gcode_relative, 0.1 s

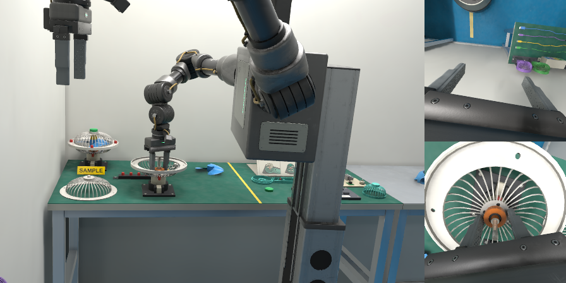R 365 -401 889, 0 0 -100, 82 58 0, 47. L 497 392 1293, 0 0 -100, 0 100 0, 110. Base. Camera 300 1204 1368, -8 -97 -22, -100 6 7

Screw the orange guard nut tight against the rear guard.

T1 G91 G1 X-0.1 Y-0.3 Z0.6 A0.1 B-0.1 C-5.4 S7.0
